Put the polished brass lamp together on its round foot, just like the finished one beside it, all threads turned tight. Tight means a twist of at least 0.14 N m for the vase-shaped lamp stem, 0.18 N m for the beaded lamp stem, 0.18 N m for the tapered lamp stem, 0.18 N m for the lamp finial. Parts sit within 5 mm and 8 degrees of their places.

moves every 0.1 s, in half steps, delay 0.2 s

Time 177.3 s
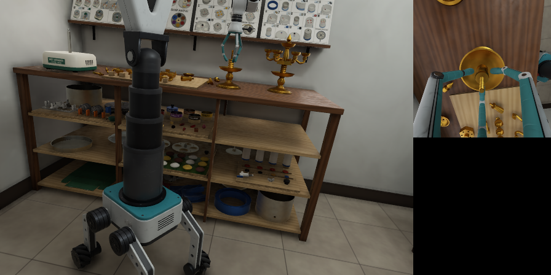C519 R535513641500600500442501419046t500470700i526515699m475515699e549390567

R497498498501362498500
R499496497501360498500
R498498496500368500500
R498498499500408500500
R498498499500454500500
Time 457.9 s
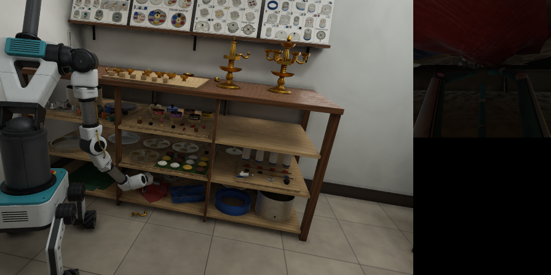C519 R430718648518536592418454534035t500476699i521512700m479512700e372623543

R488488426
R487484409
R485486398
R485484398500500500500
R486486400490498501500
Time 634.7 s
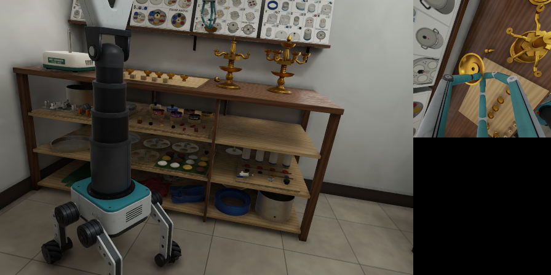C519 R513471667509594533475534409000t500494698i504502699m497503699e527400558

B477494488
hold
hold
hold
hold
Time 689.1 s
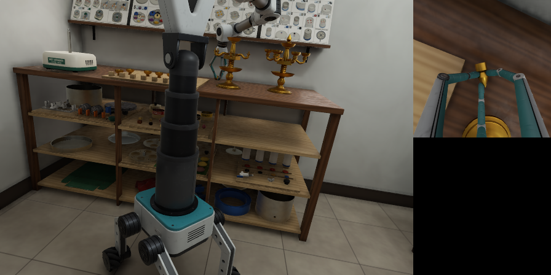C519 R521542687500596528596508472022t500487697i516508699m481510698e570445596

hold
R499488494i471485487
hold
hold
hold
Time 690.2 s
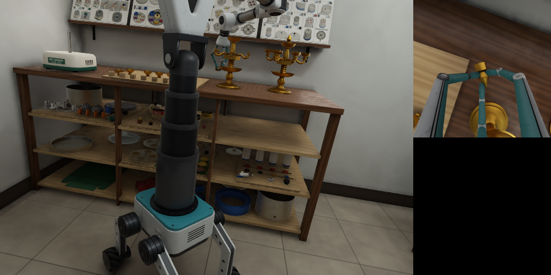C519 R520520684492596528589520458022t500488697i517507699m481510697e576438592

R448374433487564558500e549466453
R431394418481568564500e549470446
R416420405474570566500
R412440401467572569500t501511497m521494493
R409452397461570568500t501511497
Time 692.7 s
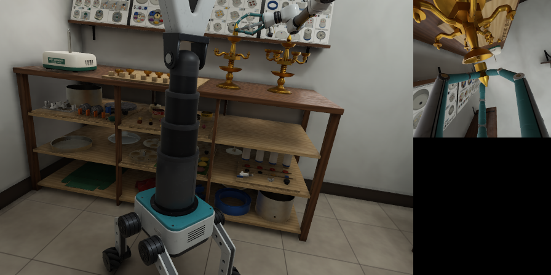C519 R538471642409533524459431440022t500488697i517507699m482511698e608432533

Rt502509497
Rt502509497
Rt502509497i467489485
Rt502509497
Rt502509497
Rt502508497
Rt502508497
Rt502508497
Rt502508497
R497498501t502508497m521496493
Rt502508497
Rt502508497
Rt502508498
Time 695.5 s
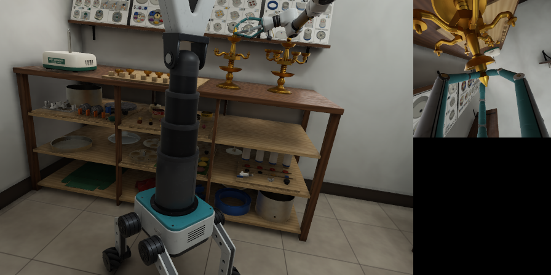C519 R537476642408533522461430441022t500488697i517508699m482512698e607433536

R498498496t502507498
Rt502507498i466490485
Rt502507498
Rt502507498
Rt501504499i479493492m513498497
Rt500501500i496499499m502500500
Rt500499500i501500500m499500500
Rt500498500i501501500m499501500
Rt500497500i501501500m499501500
Rt500497500i501501500m498502500
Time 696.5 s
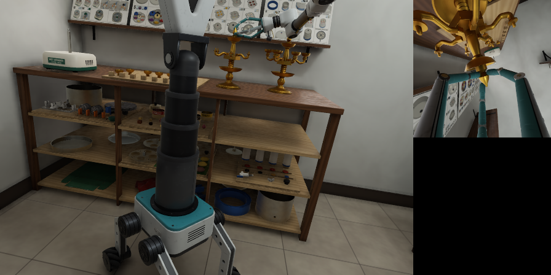C519 R537476642408533522461430441026t500487697i520509699m480512698e607433536

Rt500488501i506505500m493504500
Rt500483502m493504500
Rt500481503i504504500m495502501
Rt500482503m499500501
R497496501500500496500t500496501m502499501e498502511
R498486499499500487500t500499501m503498500e498488506
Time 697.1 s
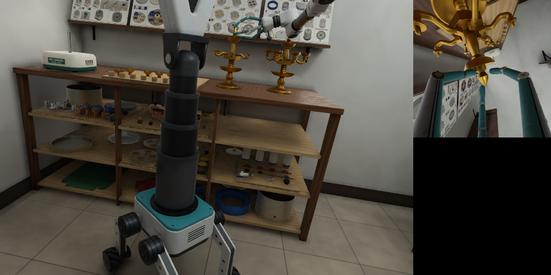C519 R537476642408533522461430441048t500469699i525514699m473516699e607433536

R498478499499498476500t500501501m502499500
R495474497501496465500t500501501
R492476497505492458500t500503500
R489480498513486454500
R488484497520476446500t500502499
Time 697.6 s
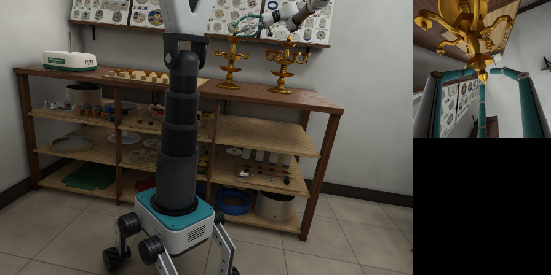C519 R537474642414547520451436440046t500469700i525514699m475515699e607424537

R485490497528466442500
R484494499534454439500
R483498501540440438500
R483502501542424434500e474476562
R483506501544408435500
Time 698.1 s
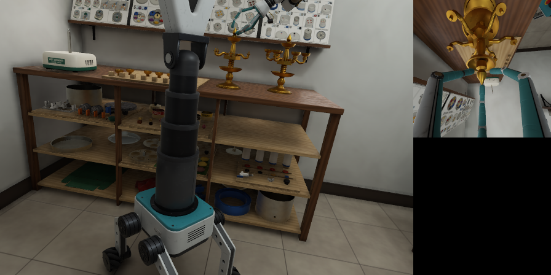C519 R536474641439578514451477416045t500471699i525514699m475515699e603411543

R483508501540396438500
R484512502535386442500
R484512502528378445500
R484514502521376449500
R486514500514378456500
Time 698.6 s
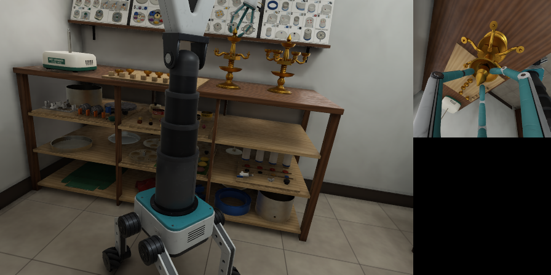C519 R536478641474596505526512404045t500471699i525514699m475515699e597409558

R488512500507386464500
R491510499502406471500e474530555
R494504498500444481500
hold
R499498497499494497500
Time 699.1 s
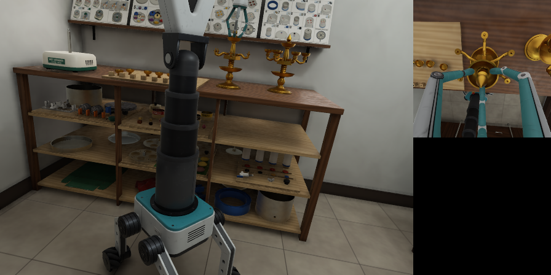C519 R535481642498600500586502449045t500471699i525514699m475515699e591414571

R500496496
hold
hold
hold
hold
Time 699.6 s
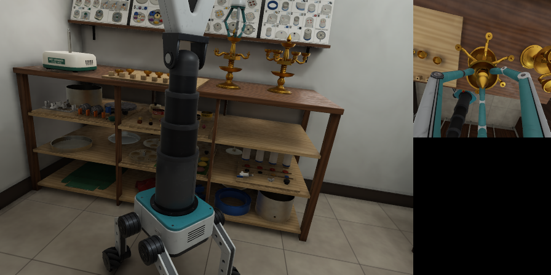C519 R535481642500600500589500454045t500471699i525514699m475515699e591414572

R500496496
hold
R502496494
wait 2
R499498497
Rt500501500i499500500m501499500
Rt500505500i496498500m504497500
hold
Rt500505500i496498500m504498500
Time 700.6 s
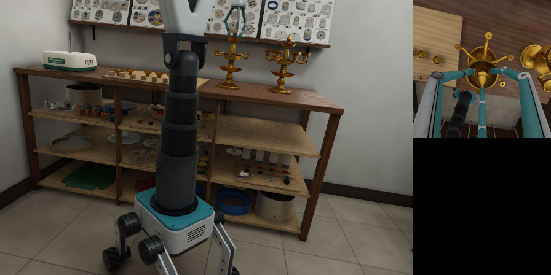C519 R535481641500600500589500454044t500472699i524514699m476514699e591414571

Rt500504500i496498500m504498500
Rt500504500i496498500m504498500
Rt500504500i496498500m504498500
Rt500504500i496498500m504498500
Rt500499500i500499500m504498500
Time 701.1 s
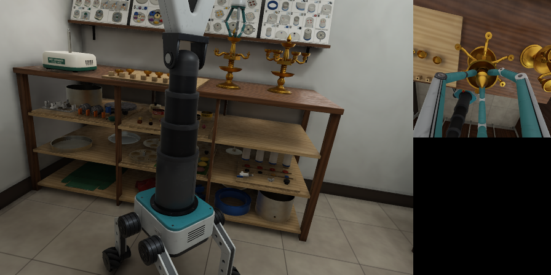C519 R535481641500600500589500454028t500480699i518510699m483510699e591414571

Rt500499500m504497500
Rt500509497i489493496m510494496
Rt500520493i476486490m522487490
Rm522487490
Rt500521493i474484489m525485489
Rm525484488
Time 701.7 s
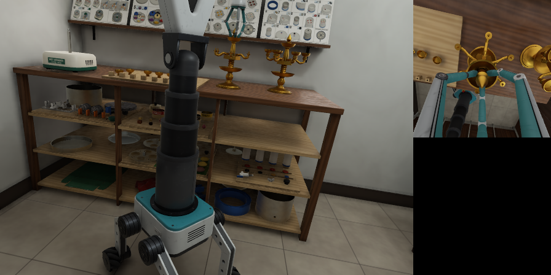C519 R535481641500600500589500454022t500482698i516510699m486509699e591414571

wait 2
R499496497502512501500
R499496497502530501500
R499496497500570500500
R499496497500608500500
R499496497500636500500
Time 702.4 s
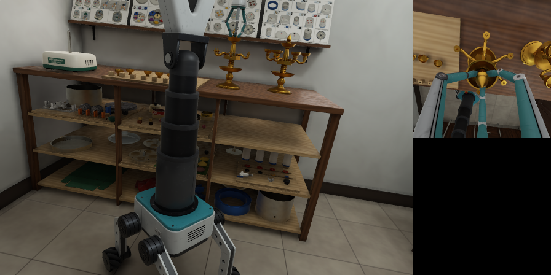C519 R535481641500600500574500433022t500482699i516509699m487509699e591413571

R499496497500644500500e498492499
R500496496500648500500t500524492i471482487m527482487
R499496497500648500500t500527490i468481484m531480484
R500496496500648500500t500525491i470482486m529481486
R500496496500648500500t500527490i468480484m531480484
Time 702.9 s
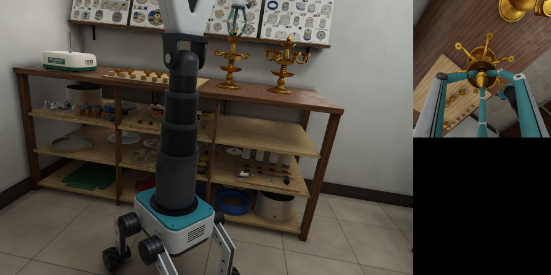C519 R535482642500600500474500403022t500482698i515509699m487509699e590410570

R500496496500648500500t500529489i465478482m534478482e495482497
R502496494500648500500
R502496494500646500500
R502496494500646500500m534477481
R502496494499646502500e492476497
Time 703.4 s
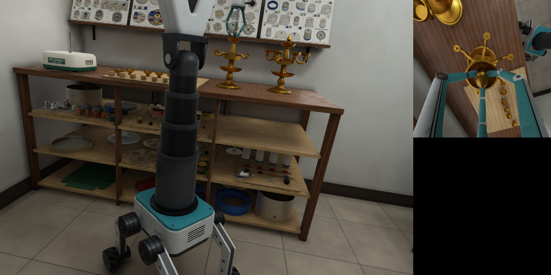C519 R535482642500600500402500481021t500482698i514510699m486509699e589405569

R500496493499642502500
R500496493499610502500
R500496493500572500500
R500496493500534500500
hold
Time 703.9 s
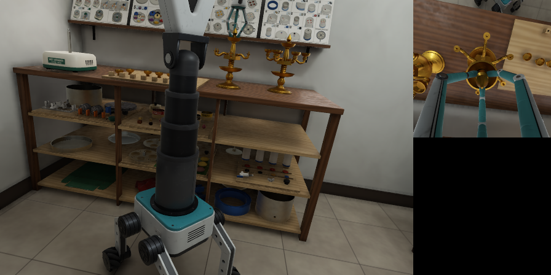C519 R535482642500600500419500558021t500482698i514510699m486509699e587399568

hold
hold
R500496493498498499500t500522492i474482487m527483487
R500496493498494499500t500508498i491494497m509494497
R500496493500486500500t500499500i501500500m499500500
R500496493500472500500t500499500i501500500m499500500
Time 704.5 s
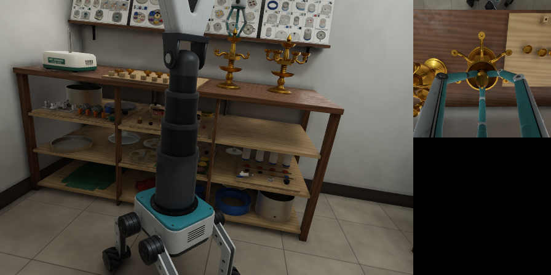C519 R535482642500600500422500563022t500482698i515510699m486509699e587398568

R500496493500434500500t500498500i502500500m499500500
R500496496500398500500t500498500i502500500m500501500e511536509
R499498497500370500500t500494500i505502500m496503499
R499498497500362500500i506502500m494504499
R499498497501360498500t500496500m494504499
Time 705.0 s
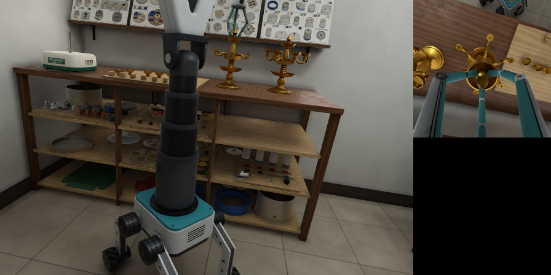C519 R535481641500600500401500513031t500478699i518512699m481511700e588402569

R499496497500360500500t500498501m497502501
R499496497500360500500m500500501
R499498497500360500500e507532507
R499498497502360501500
R499498497503360499500
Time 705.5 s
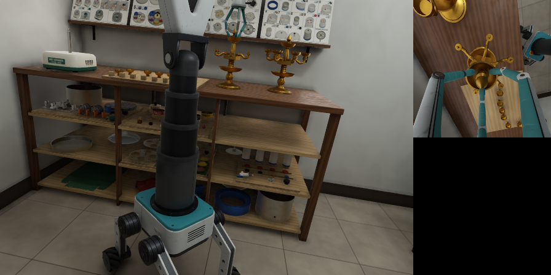C519 R535481641500600499440499420041t500473700i523513699m476514700e590408570

R499496497502360501500
R499496494501360498500
R499496497500360500500
R499498497501360498500e504524505
R499498497500360500500
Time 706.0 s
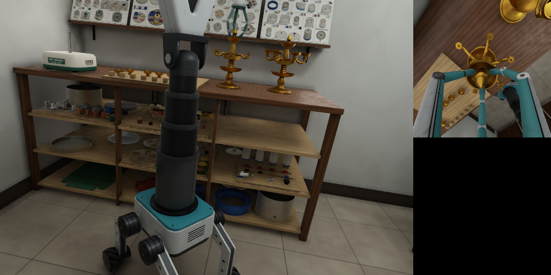C519 R535481641500600500541500409040t500473700i523513699m477514700e591412571

R499498497502360501500
R499496497500360500500
R500496496500362500500
R500496496500360500500
R499498497502360501500
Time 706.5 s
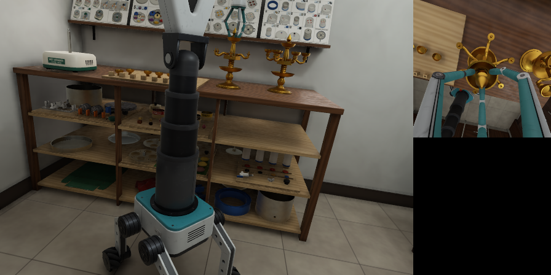C519 R536481641500600500600500491040t500473700i523513699m477514700e591415572

R499498497502360501500e503518502
R498496496502360501500
R499496497500360500500
R499498497501360498500
R499498497501360498500
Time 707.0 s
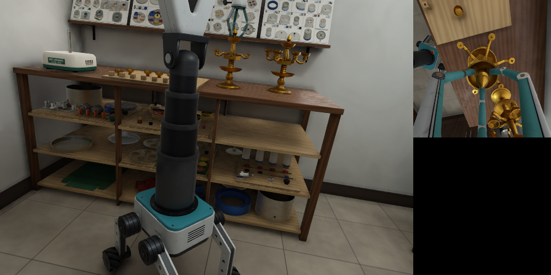C519 R536481642499600500565500576040t500473700i523513699m477514700e592418572

R498496496500368500500
R499496497500408500500
R499496497500452500500
hold
hold
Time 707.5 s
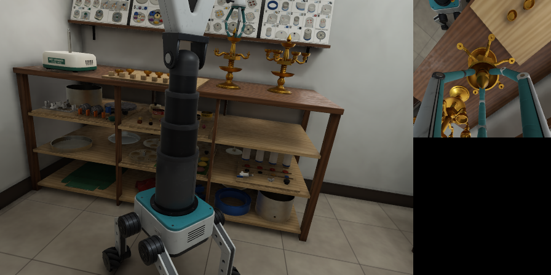C519 R535482642500600500477500597040t500473700i523513699m477514700e591418572

hold
R499498497500506500500t500503500i498499500m503498500
R499498497500510500500t500505500i496498500m504497500
R499496497500520500500t500505500m504497500
R500496496500532500500t500505500i496498500m505497500
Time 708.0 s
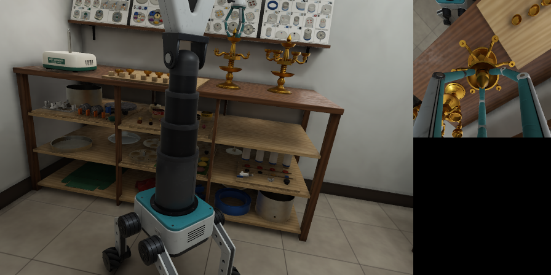C519 R536482642500600500478500598036t500476700i521513699m479512700e591418572

R500496496500570500500t500505500i496498500m505498500e501502498
R500498496500608500500t500505500i496498500m505498500
R498498496500636500500t500505500i501500500m500499500
R499498497500644500500t500506498i492495497m508495497
R499498497500646500500t500518493i477488491m521487491
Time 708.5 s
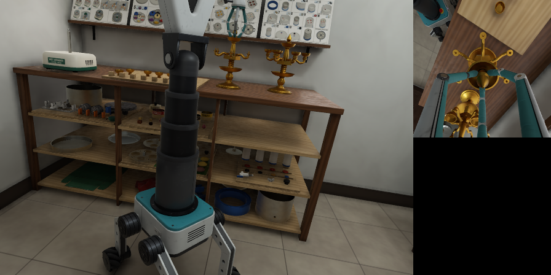C519 R536481641500600500536500593026t500482700i518510700m484510700e591418572

R498498499500646500500t500528488i464480483m534481483e501496498
R498496499500648500500t500527489i465481484m532482485
R500496500500648500500t500529488i462479482m535481483
R503496499500648500500t500528488
R503496499501648498500m535482482
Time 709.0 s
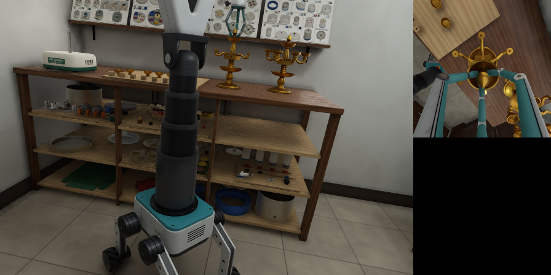C519 R535482641500600499600500510021t500484699i517510699m486507699e591416572

R504496498501648498500m536483482e499490497
R504496498500648500500
R504496498500648500500
R505496496500648500500
R503496495500648500500e497488498
